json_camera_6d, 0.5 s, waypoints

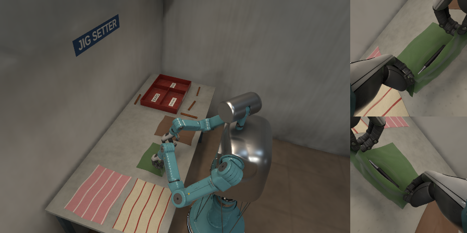R -40 214 1612, 21 77 60, -95 2 30, 0, tips 16 44 122, 20 57 124, 4 55 124. L -95 324 1482, 20 80 57, 90 8 -42, 0, tips 16 -43 122, 21 -55 124, 4 -51 123. Base. Camera 1292, 6 -75 -66
{"right": {"position": [-0.040, 0.214, 1.612], "rotation": [-0.218, 0.636, -0.740, -0.954, 0.022, 0.301], "gripper": 0.000, "thumb": [0.016, 0.044, 0.122], "index": [0.020, 0.057, 0.124], "middle": [0.004, 0.055, 0.124]}, "left": {"position": [-0.095, 0.324, 1.482], "rotation": [0.382, -0.596, 0.706, 0.903, 0.077, -0.424], "gripper": 0.000, "thumb": [0.016, -0.043, 0.122], "index": [0.021, -0.055, 0.124], "middle": [0.004, -0.051, 0.123]}, "base": [0.000, 0.000, 0.000]}

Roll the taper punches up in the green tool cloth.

{"right": {"position": [-0.059, 0.214, 1.621], "rotation": [-0.217, 0.638, -0.739, -0.927, 0.102, 0.361], "gripper": 0.000, "thumb": [0.018, 0.060, 0.115], "index": [0.020, 0.045, 0.120], "middle": [0.004, 0.052, 0.122]}, "left": {"position": [-0.115, 0.324, 1.490], "rotation": [0.382, -0.594, 0.708, 0.879, -0.004, -0.478], "gripper": 0.000, "thumb": [0.020, -0.071, 0.107], "index": [0.020, -0.033, 0.114], "middle": [0.004, -0.045, 0.119]}, "base": [0.000, 0.000, 0.000]}
